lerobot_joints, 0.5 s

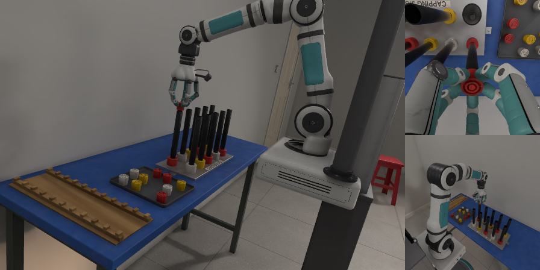R joints -6 11 104 0 65 -29, 548 53 275, 0 0 -100, 81 58 0, 24, tips 0 -20 145, 19 -6 146, 12 16 146, -12 17 146, -20 -7 145. Torso joints 606. Base. Camera -24 1056 475, 40 -88 -26, -88 -45 17
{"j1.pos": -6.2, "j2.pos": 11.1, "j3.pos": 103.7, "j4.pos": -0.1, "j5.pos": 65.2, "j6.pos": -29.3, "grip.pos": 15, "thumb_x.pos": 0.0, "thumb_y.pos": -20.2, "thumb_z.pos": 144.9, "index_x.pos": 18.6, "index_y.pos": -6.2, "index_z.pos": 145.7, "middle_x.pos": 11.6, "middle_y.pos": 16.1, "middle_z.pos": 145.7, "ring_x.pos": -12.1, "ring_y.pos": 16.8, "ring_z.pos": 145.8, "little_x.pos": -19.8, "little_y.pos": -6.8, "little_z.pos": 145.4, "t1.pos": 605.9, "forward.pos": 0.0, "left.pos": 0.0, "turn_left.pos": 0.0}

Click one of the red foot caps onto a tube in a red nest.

{"j1.pos": -6.1, "j2.pos": 13.0, "j3.pos": 106.0, "j4.pos": -0.2, "j5.pos": 60.9, "j6.pos": -29.2, "grip.pos": 6, "thumb_x.pos": 0.0, "thumb_y.pos": 7.3, "thumb_z.pos": 126.2, "index_x.pos": -19.3, "index_y.pos": 6.2, "index_z.pos": 112.8, "middle_x.pos": -11.5, "middle_y.pos": -16.0, "middle_z.pos": 113.8, "ring_x.pos": 11.8, "ring_y.pos": -16.3, "ring_z.pos": 113.0, "little_x.pos": 18.1, "little_y.pos": 6.7, "little_z.pos": 113.5, "t1.pos": 605.9, "forward.pos": -0.1, "left.pos": 0.2, "turn_left.pos": 0.0}
